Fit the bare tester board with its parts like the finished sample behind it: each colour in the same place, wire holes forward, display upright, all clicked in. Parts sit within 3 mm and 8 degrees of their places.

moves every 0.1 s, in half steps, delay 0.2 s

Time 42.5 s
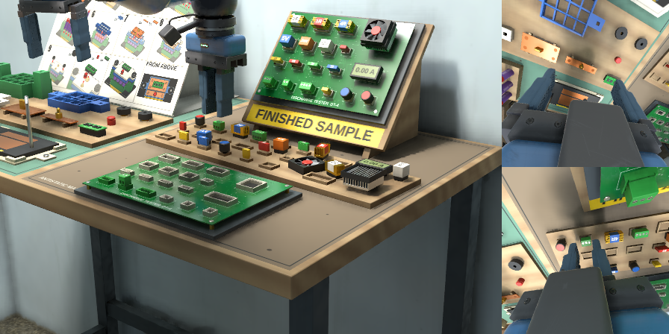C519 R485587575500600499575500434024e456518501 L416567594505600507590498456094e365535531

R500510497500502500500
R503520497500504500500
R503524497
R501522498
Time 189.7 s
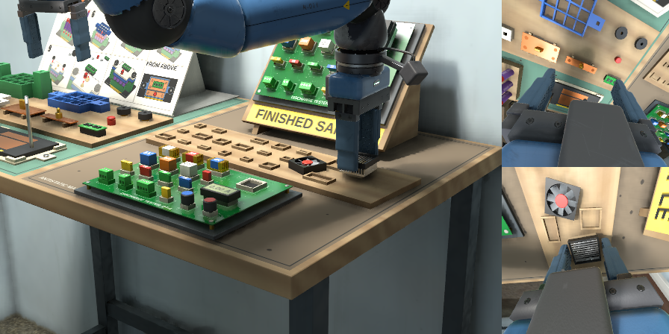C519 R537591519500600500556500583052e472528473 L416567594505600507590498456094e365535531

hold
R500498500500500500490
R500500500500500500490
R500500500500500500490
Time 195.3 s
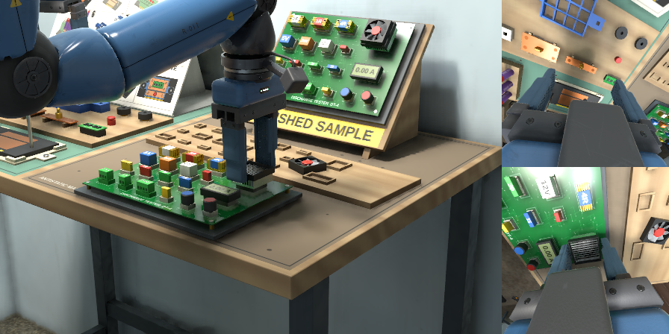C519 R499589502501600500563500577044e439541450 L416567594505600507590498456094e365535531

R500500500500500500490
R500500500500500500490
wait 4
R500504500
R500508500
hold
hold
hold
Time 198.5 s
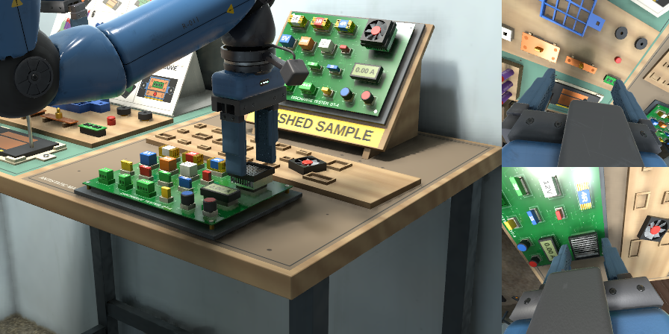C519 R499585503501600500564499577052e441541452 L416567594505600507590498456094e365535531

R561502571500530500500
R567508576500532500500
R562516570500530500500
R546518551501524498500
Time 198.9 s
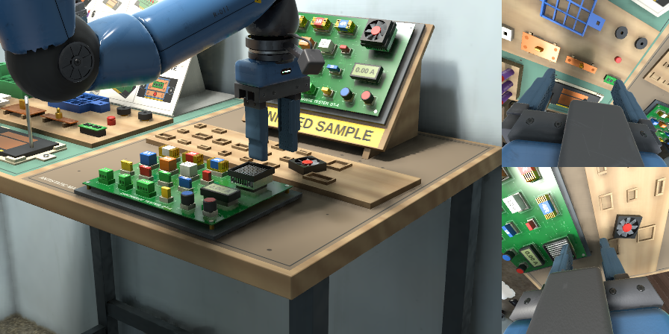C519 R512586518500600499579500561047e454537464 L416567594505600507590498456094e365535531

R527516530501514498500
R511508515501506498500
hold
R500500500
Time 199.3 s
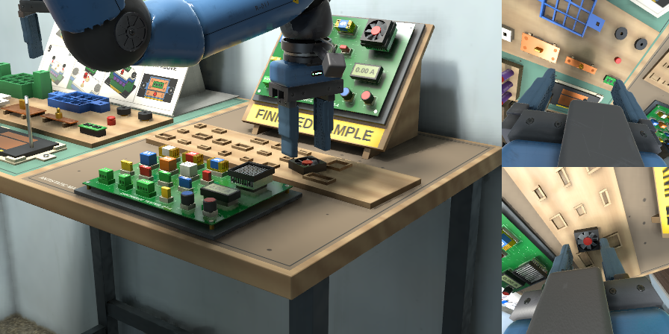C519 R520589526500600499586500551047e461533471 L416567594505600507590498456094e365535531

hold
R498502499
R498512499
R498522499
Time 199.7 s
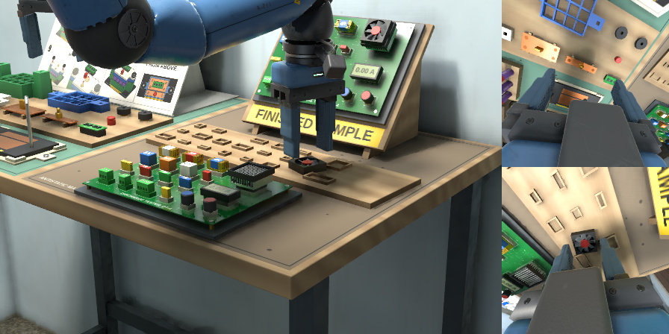C519 R519589526501600500586500551047e461533471 L416567594505600507590498456094e365535531

R498520499
R498516499
R500508500
hold
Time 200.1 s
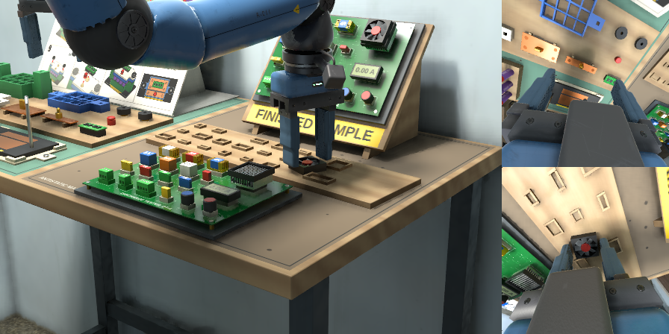C519 R519594526501600500586500551047e461533471 L416567594505600507590498456094e365535531

hold
R500500500500500500460
R500500500500500500460
R500498500500500500460
hold
R500500500500500500460
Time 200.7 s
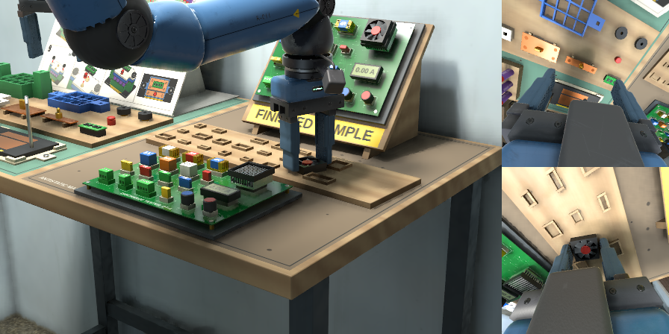C519 R519594526501600500586500551045e461533471 L416567594505600507590498456094e365535531

R500500500500500500490
R498500499500500500490
R498500499500500500490
hold
R500500500
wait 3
R500482500
R500462497
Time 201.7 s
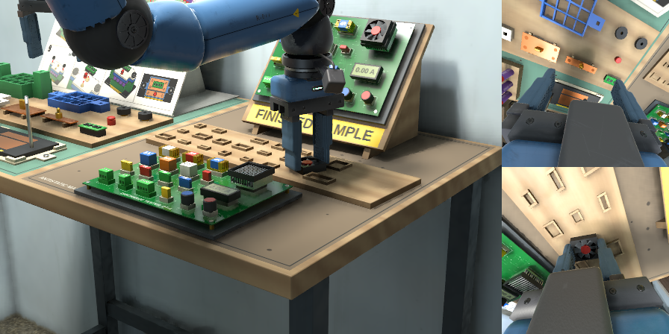C519 R519594526501600500586500551039e461533471 L416567594505600507590498456094e365535531

R489452485500494500500
R473454470500486500500
R454470446499478502500
R438486428499470502500
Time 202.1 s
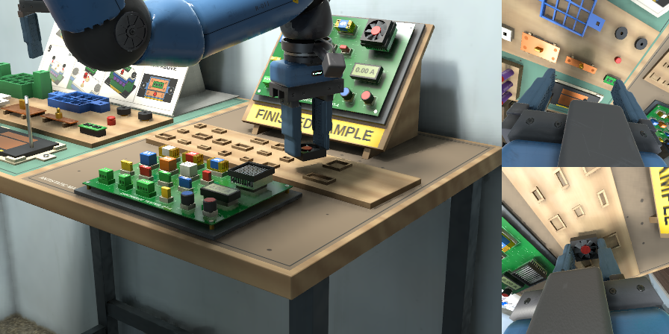C519 R518586523501600500584499554039e458535468 L416567594505600507590498456094e365535531

R435496422500466500500
R438500428499468502500
R454504446499478502500
R473504467500486500500
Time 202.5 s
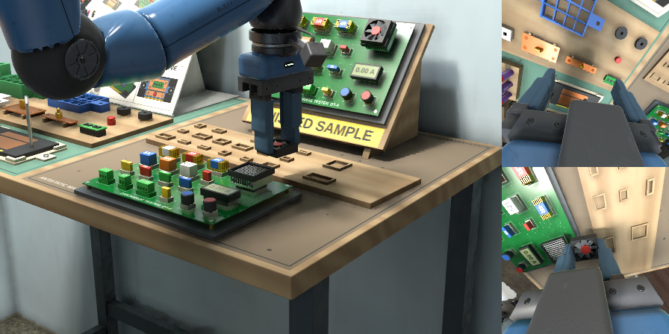C519 R503583507501600500568499574039e444540455 L416566594505600507590498456094e365535531

R489504485
hold
R500500500499500502500
hold
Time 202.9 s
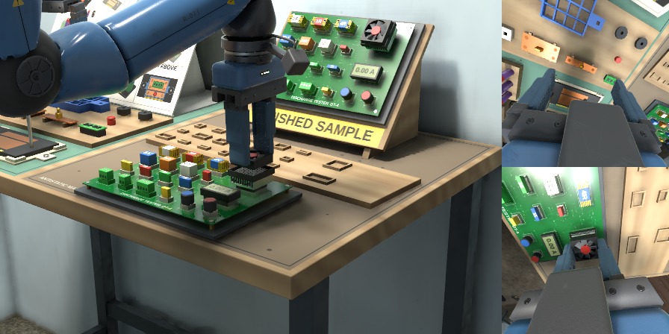C519 R499583502501600500563499578039e440541451 L416567594505600507590498456094e365535531

hold
R497506500
R497512500
R498514499
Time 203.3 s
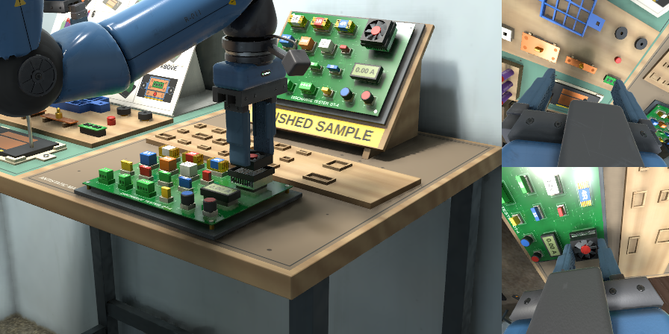C519 R499584502500600500563500578039e440541451 L416567594505600507590498456094e365535531

R498514499
R500510500
R498506499500498500500
hold
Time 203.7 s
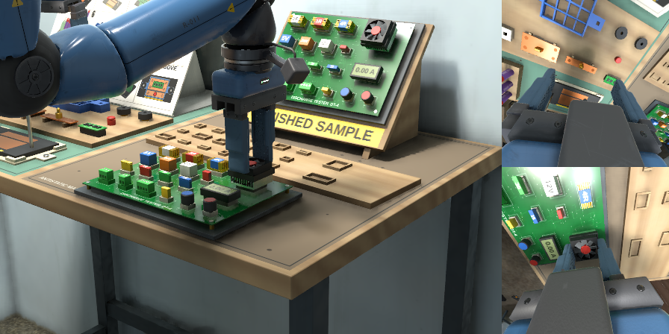C519 R499586502501600500563500578039e439541450 L416566594505600507590498456094e365535531

hold
R498502499
R498498499
hold
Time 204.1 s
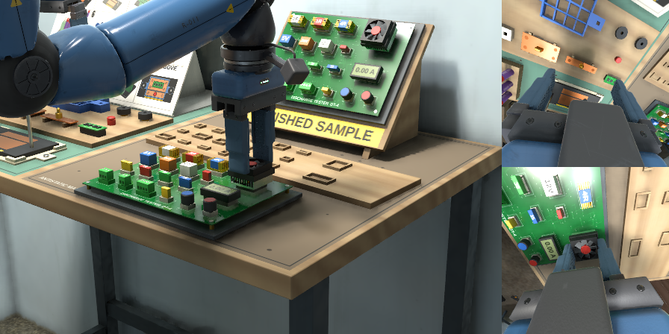C519 R499586502501600500563499578039e439541450 L416567594505600507590498456094e365535531

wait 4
R498498499500500500514
R498498499500500500508
hold
hold
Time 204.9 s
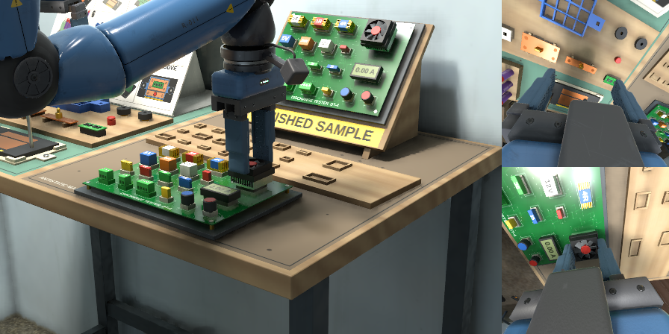C519 R499586502501600500563499578039e439541450 L416567594505600507590498456094e365535531

hold
hold
hold
hold
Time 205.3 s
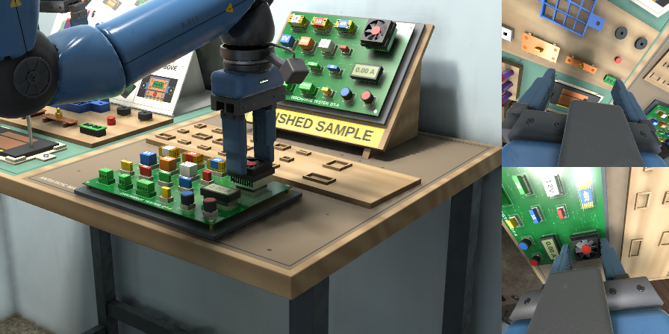C519 R499586502501600500563500578047e439541450 L416567594505600507590498456094e365535531

hold
R500482500
R500464497500502500540
R502460488500512500540
R505468478500526500540
R509484461500544500540
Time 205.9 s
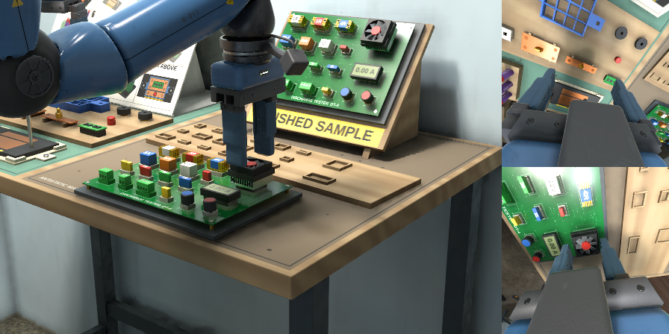C519 R499580501501600500566499575047e440541451 L416567594505600507590498456094e365535531

R512496445499562502540
R514500433499572502536
R513500431500574500500
R513500438500570500500
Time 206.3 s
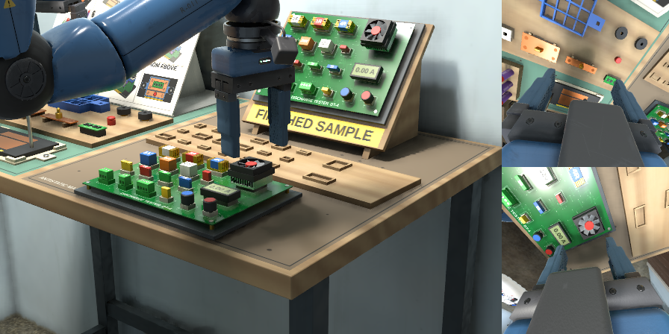C519 R501578492500600500589500546080e437541448 L416567594505600507590498456094e365535531

R510500444500562500500
R508500460498544499500
R505504475497528500500
R503504490
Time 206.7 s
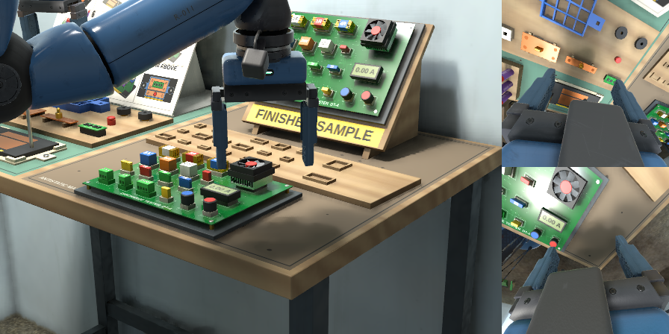C519 R504578478500600500600500498094e434541446 L416567594505600507590498456094e365535531

R501500496500502500500
hold
hold
R499500502
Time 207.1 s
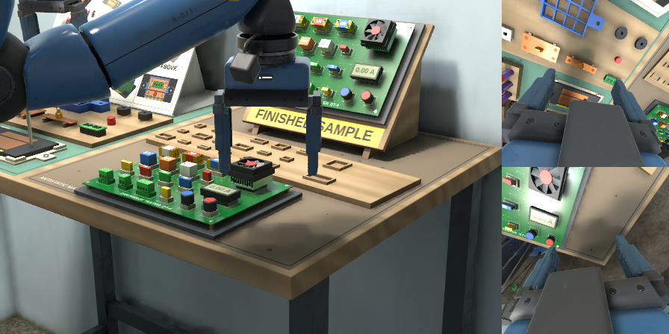C519 R504578476500600500599500489094e434541445 L416567594505600507590498456094e365535531

hold
hold
hold
hold
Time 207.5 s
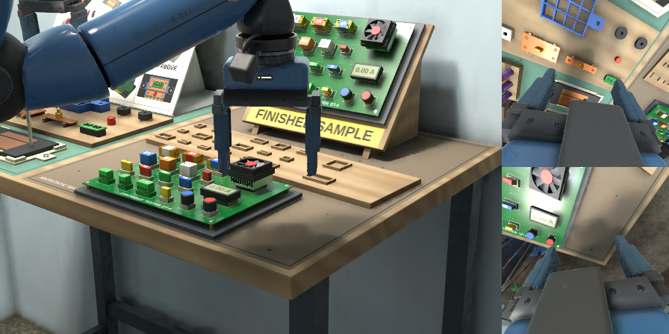C519 R504578476500600500599500489094e434541445 L416567594505600507590498456094e365535531

hold
hold
hold
hold
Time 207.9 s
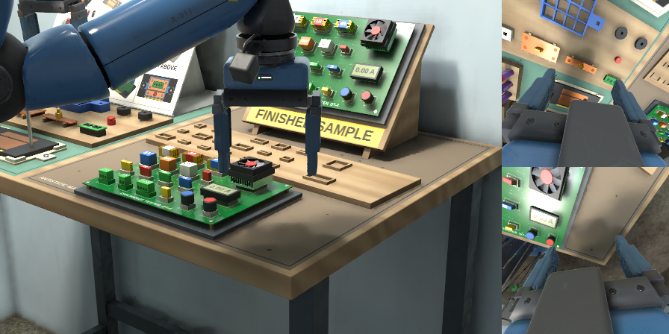C519 R504578476500600500599500489094e434541445 L416567594505600507590498456094e365535531

hold
hold
hold
hold
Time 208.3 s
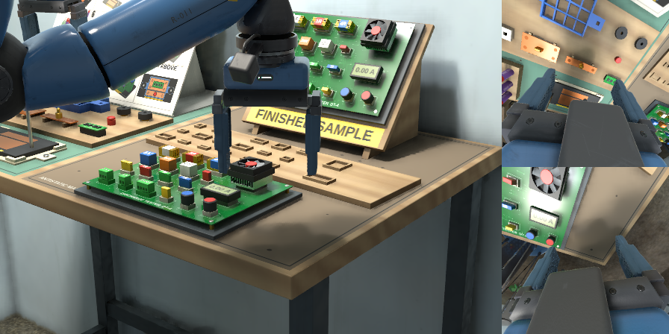C519 R504578476500600500599500489094e434541445 L416567594505600507590498456094e365535531

done
